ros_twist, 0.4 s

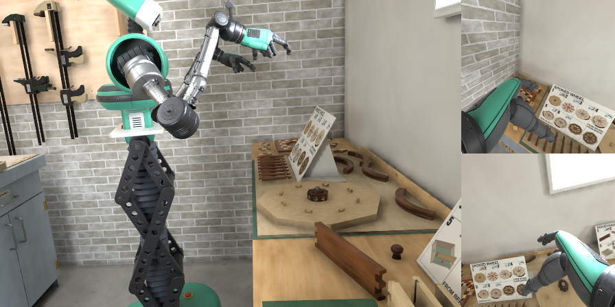R 452 -230 1377, 48 61 -63, 84 -53 14, 96, tips 15 -12 123, 24 105 124, 6 106 125, -10 40 66, -22 39 60. L 464 347 1323, 41 -62 -67, -85 -52 -5, 96, tips 15 12 123, 24 -105 124, 6 -106 125, -10 -40 66, -21 -39 59. Base. Camera 130 -1471 1344, 13 96 -23, 99 -14 -7

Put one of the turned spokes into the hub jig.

right_twist: {linear: {x: 0.001, y: 0.000, z: 0.000}, angular: {x: 0.00, y: 0.00, z: 0.00}}
right_gripper: {position: 0.096}
right_thumb: {thumb_x: 0.000, thumb_y: 0.000, thumb_z: 0.000}
right_index: {index_x: 0.000, index_y: 0.000, index_z: 0.000}
right_middle: {middle_x: 0.000, middle_y: 0.000, middle_z: 0.000}
right_ring: {ring_x: 0.000, ring_y: 0.000, ring_z: 0.000}
right_little: {little_x: 0.000, little_y: 0.000, little_z: 0.000}
left_twist: {linear: {x: 0.001, y: 0.000, z: 0.000}, angular: {x: 0.00, y: 0.00, z: 0.00}}
left_gripper: {position: 0.096}
left_thumb: {thumb_x: 0.000, thumb_y: 0.000, thumb_z: 0.000}
left_index: {index_x: 0.000, index_y: 0.000, index_z: 0.000}
left_middle: {middle_x: 0.000, middle_y: 0.000, middle_z: 0.000}
left_ring: {ring_x: 0.000, ring_y: 0.000, ring_z: 0.000}
left_little: {little_x: 0.000, little_y: 0.000, little_z: 0.000}
cmd_vel: {linear: {x: 0.139, y: 0.109}, angular: {z: 0.504}}
